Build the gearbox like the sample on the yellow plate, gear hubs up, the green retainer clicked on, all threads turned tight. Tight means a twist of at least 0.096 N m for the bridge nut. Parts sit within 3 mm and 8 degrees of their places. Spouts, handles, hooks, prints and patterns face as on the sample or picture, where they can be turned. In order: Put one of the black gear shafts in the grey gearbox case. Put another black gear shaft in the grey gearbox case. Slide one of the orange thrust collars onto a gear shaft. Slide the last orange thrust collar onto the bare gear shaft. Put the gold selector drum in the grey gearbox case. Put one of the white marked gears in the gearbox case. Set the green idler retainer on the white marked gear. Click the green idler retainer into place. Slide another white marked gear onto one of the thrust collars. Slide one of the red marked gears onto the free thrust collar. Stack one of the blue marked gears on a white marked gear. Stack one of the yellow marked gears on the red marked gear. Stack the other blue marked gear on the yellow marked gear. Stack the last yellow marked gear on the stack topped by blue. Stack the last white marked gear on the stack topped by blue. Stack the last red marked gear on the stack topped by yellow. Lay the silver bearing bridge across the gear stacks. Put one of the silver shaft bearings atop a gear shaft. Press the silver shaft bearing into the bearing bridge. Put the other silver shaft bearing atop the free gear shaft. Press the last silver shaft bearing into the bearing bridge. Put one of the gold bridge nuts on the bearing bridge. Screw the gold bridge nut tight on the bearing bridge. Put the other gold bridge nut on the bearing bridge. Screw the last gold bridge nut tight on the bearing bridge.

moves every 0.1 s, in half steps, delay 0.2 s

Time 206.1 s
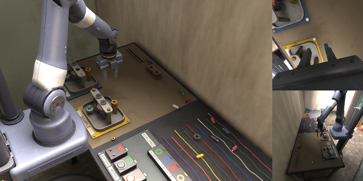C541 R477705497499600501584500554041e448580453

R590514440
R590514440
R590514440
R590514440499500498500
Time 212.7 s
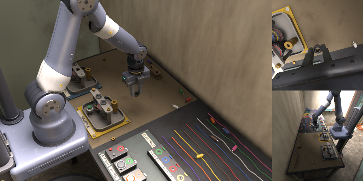C541 R499707479501600500584500554026e459583448

R406486557
R406484557
R408484557
R406484557
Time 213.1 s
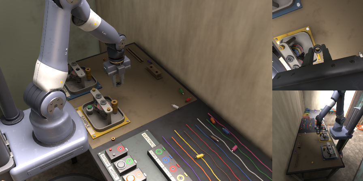C541 R479704492501600500584499554026e448579451

R406484557
R408484557
R406484557499500503500
R408486557
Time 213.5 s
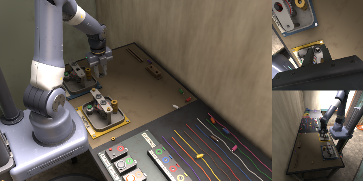C541 R456701506501600500584499554026e436578454

R410486556
R415492553
R427500546
R453512530
